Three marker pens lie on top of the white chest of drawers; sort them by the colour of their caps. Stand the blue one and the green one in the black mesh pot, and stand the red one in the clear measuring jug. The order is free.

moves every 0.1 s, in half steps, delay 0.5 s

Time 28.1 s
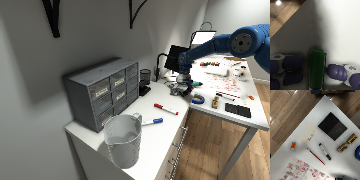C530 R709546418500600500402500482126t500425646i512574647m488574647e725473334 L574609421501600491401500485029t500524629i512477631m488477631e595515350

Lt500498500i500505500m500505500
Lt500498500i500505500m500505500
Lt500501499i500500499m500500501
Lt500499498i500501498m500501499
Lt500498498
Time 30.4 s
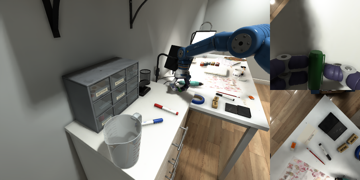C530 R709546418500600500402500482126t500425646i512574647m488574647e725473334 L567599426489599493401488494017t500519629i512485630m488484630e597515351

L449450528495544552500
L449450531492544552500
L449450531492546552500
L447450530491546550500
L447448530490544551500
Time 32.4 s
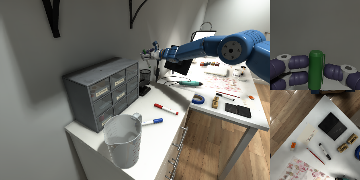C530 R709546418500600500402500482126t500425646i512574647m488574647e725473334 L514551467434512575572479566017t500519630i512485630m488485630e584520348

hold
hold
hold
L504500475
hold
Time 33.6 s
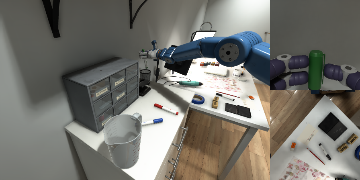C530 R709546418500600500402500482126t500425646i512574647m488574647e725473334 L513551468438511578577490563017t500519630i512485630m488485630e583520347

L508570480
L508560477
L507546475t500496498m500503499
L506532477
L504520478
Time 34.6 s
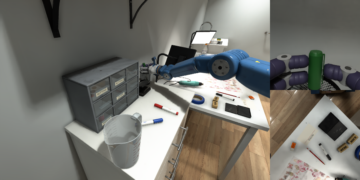C530 R709546418500600500402500482126t500425646i512574647m488574647e725473334 L515576468438510578577490562017t500519629i512485631m488485630e583535351

Lt500505500i500495500m500495500
hold
Lt500502500i500496500
Lm500498500
Lt500499500
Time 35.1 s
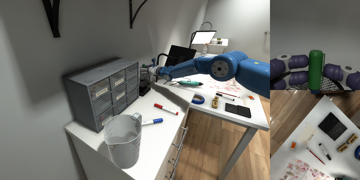C530 R709546418500600500402500482126t500425646i512574647m488574647e725473334 L515577468438510578577490562019t500520630i512484631m488484630e583536352

Lm500499500
hold
Li500500499
hold
hold
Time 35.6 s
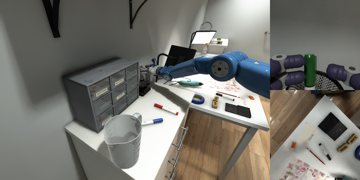C530 R709546418500600500402500482126t500425646i512574647m488574647e725473334 L515577468438510578577490562027t500523630i512479631m488479630e583536352

L504490475505494497500
L507482471510490490500
L511470463519484482500
L514464451530476474500t500501500i500498500m500498500
L516466442539470468500
L514476436542466463500
L512484433544464462500t500501500
L512490433545464463500
L511494432546464465500
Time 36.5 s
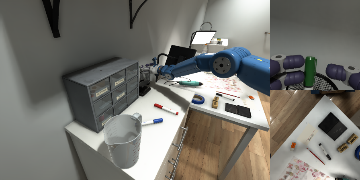C530 R709546418500600500402500482126t500425646i512574647m488574647e725473334 L516573465433508574570474566027t500523630i512479630m488479630e585528351

L509496433545466466500
L509500433546464465500
L508504431546464465500
L507506434546464468500
L505508433548462467500
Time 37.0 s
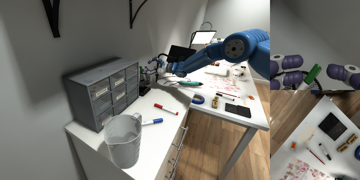C530 R709546418500600500402500482126t500425646i512574647m488574647e725473334 L520569451417508556537432564030t500524630i512477630m488477630e590518350

L505510431548462467500
L505510431546462468500
L505512431546462468500
L504514429546460468500
L502514430543458467500
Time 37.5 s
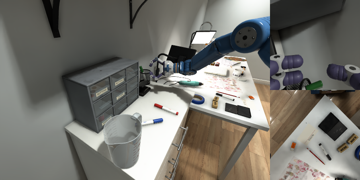C530 R709546418500600500402500482126t500425646i512574647m488574647e725473334 L522570432406518530491404528030t500524630i512477630m488477630e594508347

L502516430543458467500
L502518430543458467500
L501518428540458467500
L500518427538456466500
L500520427536456465500
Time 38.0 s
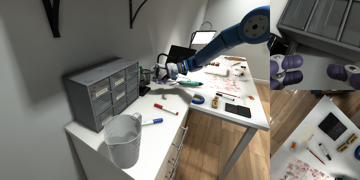C530 R709546418500600500402500482126t500425646i512574647m488574647e725473334 L524574414408538509460411477030t500524630i512477630m488477630e593500341

L500522427535456466500
L498522428532456465500
L498524428529456465500
L498526428528456463500
L495526430524460464500
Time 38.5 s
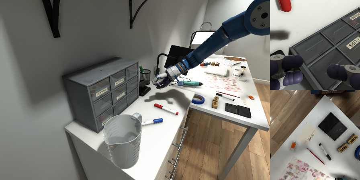C530 R709546418500600500402500482126t500425646i512574647m488574647e725473334 L525581396424565496456444430030t500524630i512477630m488477630e583493328

L495526430520460462500
L496526432516462464500
L497528433514464464500
L498530438511466463500
L496530442508468463500
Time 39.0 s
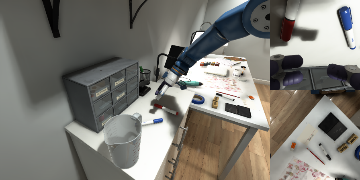C530 R709546418500600500402500482126t500425646i512574647m488574647e725473335 L526589379453588494477481405030t500524630i512477630m488477630e564495306

L497528451506472464500
L500524458504476471500
L501516467502484479500
L502508474500490486500
hold
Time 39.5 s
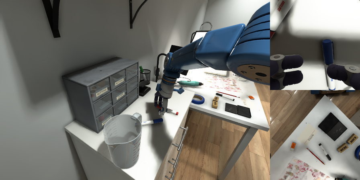C530 R709546418500600500402500482126t500425646i512574647m488574647e725473335 L526597365487599498506499400030t500524630i512477630m488477630e546515284

L504496478499498498500
hold
L502496479
hold
L501498480
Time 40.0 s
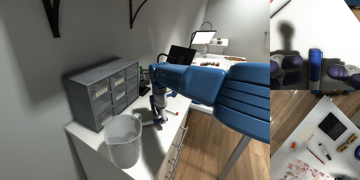C530 R709546418500600500402500482126t500425646i512574647m488574647e725473334 L526602361509600501522499403030t500524630i512477630m488477630e543524280

L499502481
L497508482
L497514482500502500500
L499516481
L502516479t500495500i500505500m500505500
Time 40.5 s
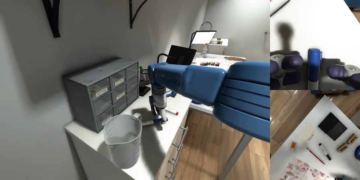C530 R709546418500600500402500482126t500425646i512574647m488574647e725473334 L526603361509600501523499403030t500524630i512477630m488477630e543524280

L503512481
L503506481t500495500m500505500
Lt500497500i500505500m500505500
Lt500498500i500505500m500505500
Lt500498500i500505500
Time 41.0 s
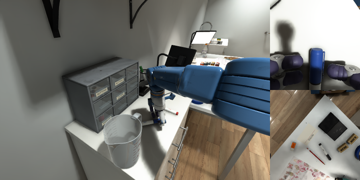C530 R709546418500600500402500482126t500425646i512574647m488574647e725473334 L525607361509600501522499402030t500524630i512477630m488477630e543524282

Lt500501500i500500499m500500501
Lt500499498i500501499m500501500
hold
Lt500497498i500503499m500502499
hold
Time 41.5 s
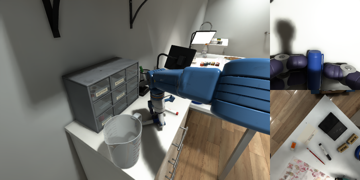C530 R709546418500600500402500482126t500425646i512574647m488574647e725473334 L525609361509600501522499402018t500519630i512484631m488484630e543524283

hold
L503490481m500502500
L505482482500500500500
L505468489500510507500
L507454495498522518500
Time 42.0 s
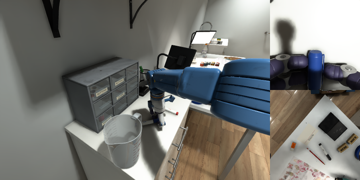C530 R709546418500600500402500482126t500425646i512574647m488574647e725473334 L525609361509600501522499402017t500519629i512484630m488484630e543524283

L509448506496534529500
L512448514494544536500
L511452519490550539500
L508458521489550537500
L506460525485550538500
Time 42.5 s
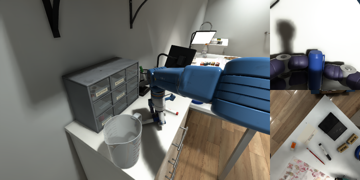C530 R709546418500600500402500482126t500425646i512574647m488574647e725473334 L525605362504600501516500401017t500519629i512484630m488485630e544521283

L505462528482550537500
L506462533479552537500
L505462535475552534500
L502464535474550533500
L501466536472550534500t500497500m500503499
